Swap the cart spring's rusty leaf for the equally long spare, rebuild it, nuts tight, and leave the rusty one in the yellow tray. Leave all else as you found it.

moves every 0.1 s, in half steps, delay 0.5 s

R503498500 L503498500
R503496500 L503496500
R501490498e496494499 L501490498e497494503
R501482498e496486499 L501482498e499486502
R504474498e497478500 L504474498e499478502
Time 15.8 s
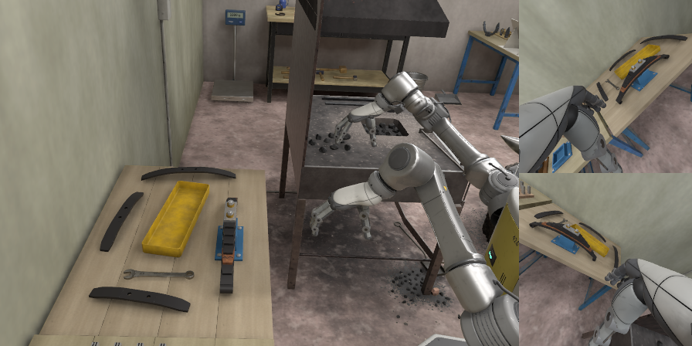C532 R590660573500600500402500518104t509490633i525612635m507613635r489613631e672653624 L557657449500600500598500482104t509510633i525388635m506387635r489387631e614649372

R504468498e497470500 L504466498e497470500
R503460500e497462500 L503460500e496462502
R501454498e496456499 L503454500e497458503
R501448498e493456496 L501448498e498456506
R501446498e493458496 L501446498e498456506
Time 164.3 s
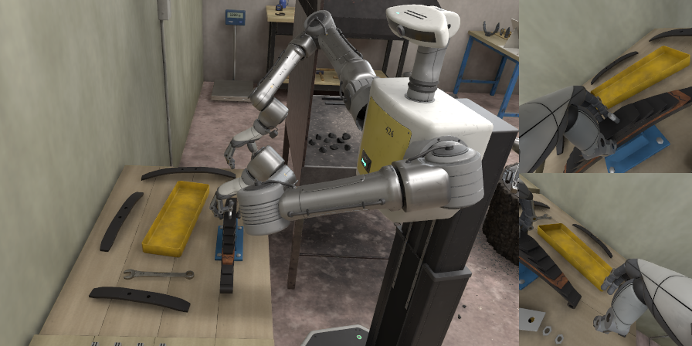C532 R493694584500600500400500498050t513518634i525584636m507584635r488584632e559581631 L486703521500600499600500501037t514477634i525424635m506424635r489456569e509633433

Lt505456482i497520493m499519491r500499497
Lt505456482i497522492m499521491r500499497
L506504500t505457483i497523492r500499497
Lt505457483
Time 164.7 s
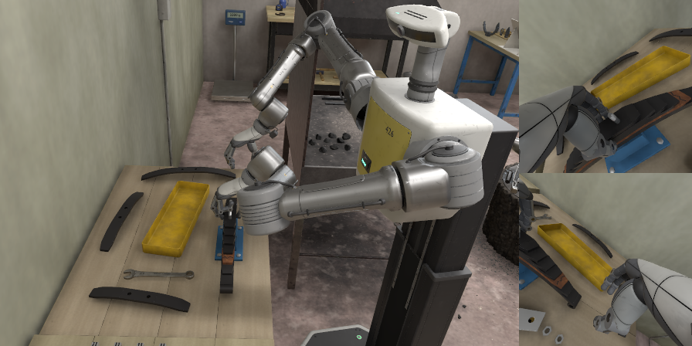C532 R493694584500600500400500498050t513518634i525584636m507584635r488584632e559581631 L486703521500600499600500501034t514478634i526428635m506428635r489456569e509633433

Lt505457482r500499497
Lt505457482r500499497
Lt505457482
Lt505457482r500500498
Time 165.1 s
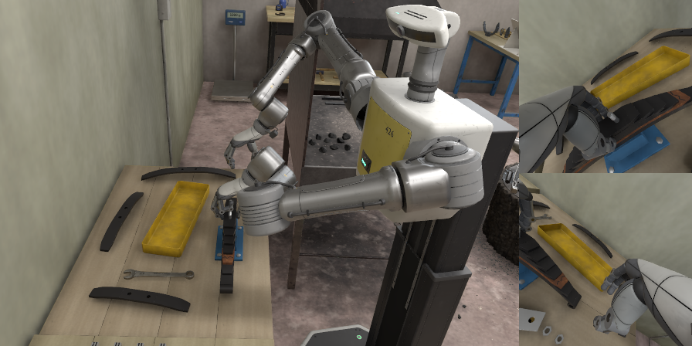C532 R493694584500600500400500498050t513518634i525584636m507584635r488584632e559581631 L486703521500600500600500501031t514475634i525428635m506428635r489455565e509633433

Lt505457482
L504498498t505457482
L504490498t505457482
L503478500t505457482
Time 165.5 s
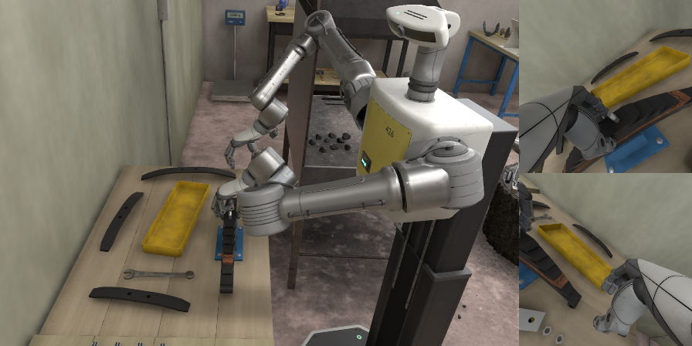C532 R493694584500600500400500498050t513518634i525584636m507584635r488584632e559581631 L486703521500600500600500501031t514475634i526428635m507428635r489454562e509633433

L503464500t505457482
L504456498t505457482
L504450498t505457482
L504452498t505457482e493472502
L503456497t505457482m499522490e493472502
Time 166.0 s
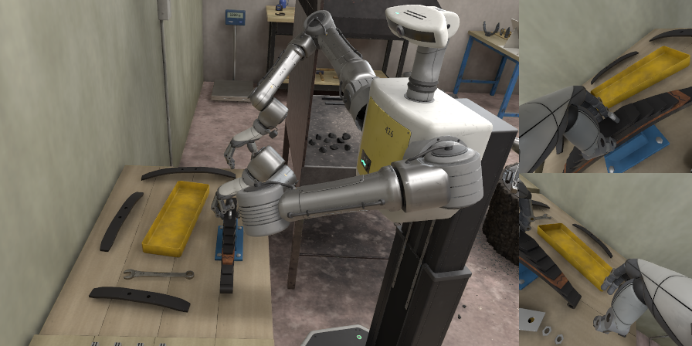C532 R493694585500600500400500498050t513518634i525584636m507584635r488584632e559581631 L486702521501600500600499501031t514475634i526428635m507427635r489454560e509633433

L502460494t505457482e494478498
R504498495 L503460487t505457482e494480492
R503496487 L502464473t505457482e494482476
R501494477 L503470454t505457482e495482461
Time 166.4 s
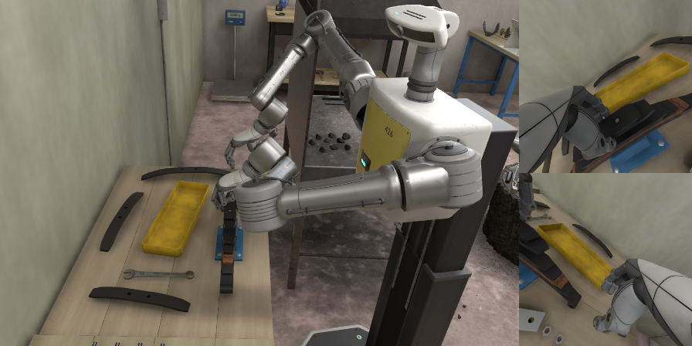C532 R493694584500600500400500498050t513518634i525584636m507584635r488584632e559581631 L486694521500600500600500501031t514474634i526428635m507427635r489454560e508630432

R498492456 L501478432t505457482e497486439
R497492436 L503484412t505457482e500486421
R496490417 L503490399t505457482e507490407
R492490406 L503492394t505457482e513490400
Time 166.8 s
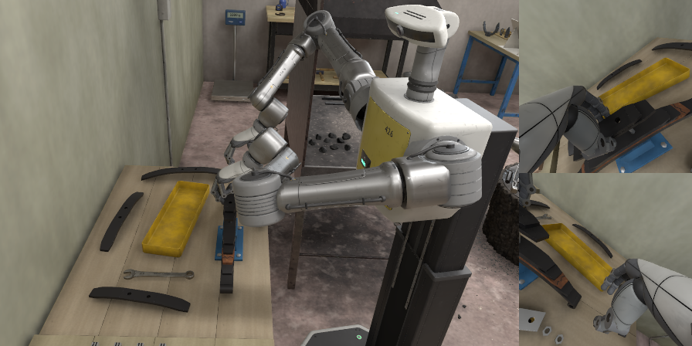C532 R493694584500600500400500498050t513518634i525584636m507584635r488584632e559581631 L486687519500600500600500501031t514475634i527428635m508427635r489454560e507625431

R492488397 L503492391t505457482e520488395
R492488397 L502492388t505457482e527488396
R492488397 L504492389t505457482e534486394
R492488397 L503490391t505457482e540478397
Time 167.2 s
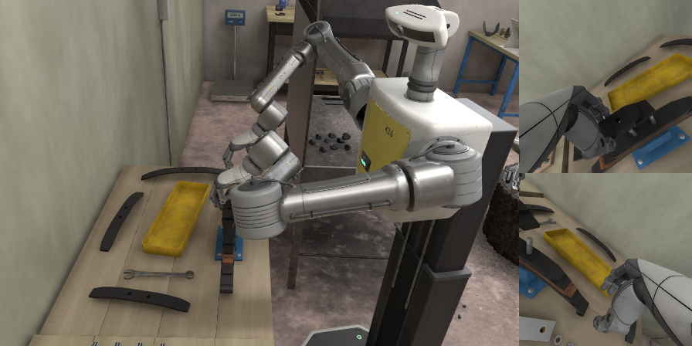C532 R492693574500600500400500499050t513518634i525584636m507584635r488584632e559590634 L486683504500600500600500501031t514475634i527428635m508428635r489454560e506622417

R493488398 L503490391t505457482e546476402
R493490401 L503492391t505457482e553478406
R493496411 L504492392t505457482e562478405
R495506424 L504490389t506457482e569474409
